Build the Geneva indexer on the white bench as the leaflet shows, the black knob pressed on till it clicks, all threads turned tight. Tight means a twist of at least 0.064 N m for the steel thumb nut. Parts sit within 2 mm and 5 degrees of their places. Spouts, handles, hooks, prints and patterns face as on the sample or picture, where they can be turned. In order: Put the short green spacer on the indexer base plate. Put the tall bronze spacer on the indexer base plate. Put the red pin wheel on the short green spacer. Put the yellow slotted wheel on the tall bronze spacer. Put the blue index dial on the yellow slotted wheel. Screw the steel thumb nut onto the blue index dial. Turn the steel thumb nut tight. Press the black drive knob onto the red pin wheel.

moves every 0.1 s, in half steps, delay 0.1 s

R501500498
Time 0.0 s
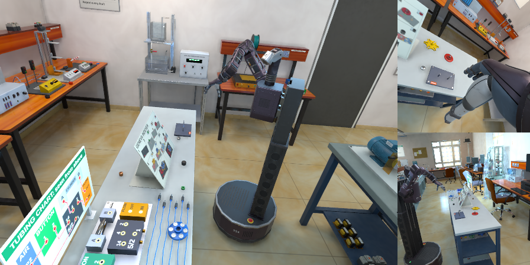C529 R533626613500600500408500540081t513490603i518589604m503590605r489590602l476588586e585556659

R501494498
R501480498e500482500
R500462497e500464500
R500448497e500452500
R500446497e502452501
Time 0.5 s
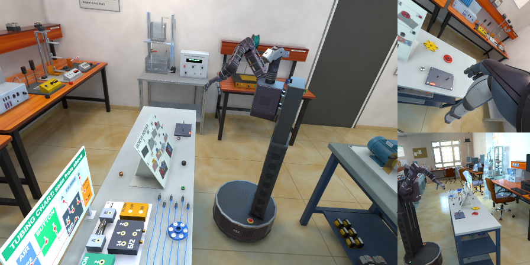C529 R533621613500600500408500540081t513490603i518589604m503590605r489590602l476588586e585553659

R500448500e502452501
R500452500e502452501
R501460498e498454499
R501474498e495464497
hold
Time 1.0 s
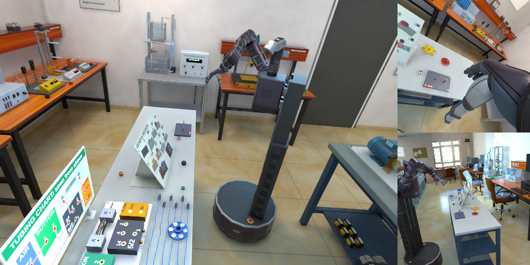C529 R533609613500600500408500540081t513490603i518589604m503590605r489590602l476588586e586541659

hold
hold
hold
hold
hold
B500500503
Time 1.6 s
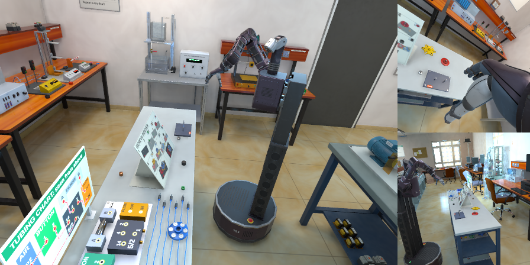C529 R533609613500600500408500540081t513490603i518589604m503590605r489590602l476588586e585539659

B501499509
B502499517
B503499524
B504499531
B504498538
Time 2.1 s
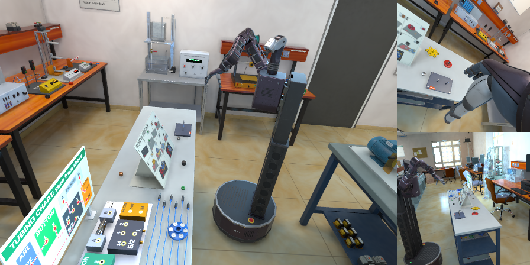C529 R531609608500600500406500535081t513490603i518589604m503590605r489590602l476588586e582539658

R500500497 B505497545
B506497550
B507497556
B507497562
B507497566
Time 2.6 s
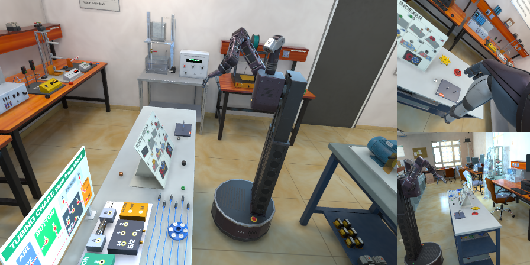C529 R528609593500600500402500518081t513490603i518589604m503590605r489590602l476588586e570539651

B508497570
B509496576
B509496580
B509496583
B510496585
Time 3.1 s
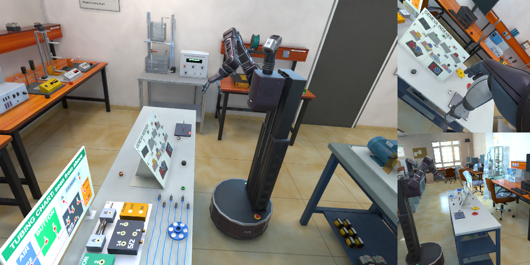C529 R528609570500600500400500492081t513490603i518589604m503590605r489590602l476588586e554539637

B510496586
B511496588
B511496590
B510495589
B510495589
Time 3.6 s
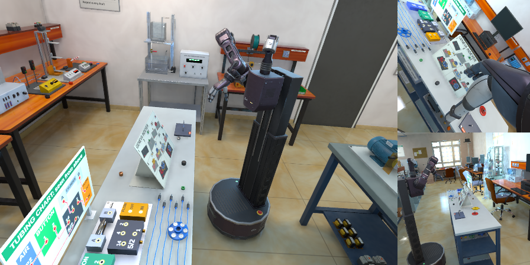C529 R537609543500600500408500461081t513490603i518589604m503590605r489590602l476588586e540539615

B510496589
B510496588
B510496585
B510496583
B510496580
